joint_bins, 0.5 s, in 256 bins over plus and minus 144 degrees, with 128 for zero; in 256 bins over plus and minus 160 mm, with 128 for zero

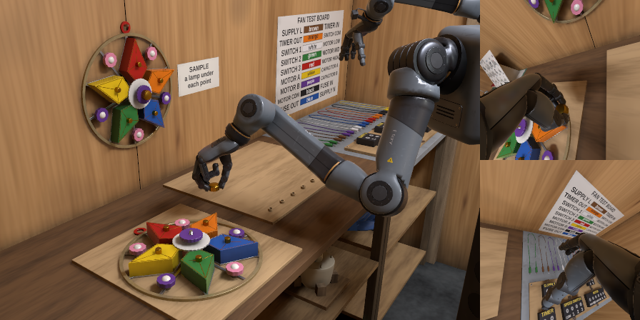R joints 97 38 -68 80 -112 82 -117, 604 54 343, 0 0 -100, 100 0 0, 96, tips 17 -13 122, 29 106 123, 6 107 125, -18 107 121. L joints -20 18 40 121 4 -88 42, 264 634 107, 1 -1 -100, -24 -97 1, 19, tips 17 -28 123, 25 -62 125, 6 -65 125, -13 -42 57. Torso joints 675. Base. Camera -774 895 586, 89 -28 -36, -30 -95 0

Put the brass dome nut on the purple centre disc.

128 128 128 128 128 128 128 255 128 128 128 128 128 128 128 128 128 128 128 128 133 129 131 121 120 123 138 10 128 128 128 128 128 128 128 128 128 128 128 128 128 128 128 128
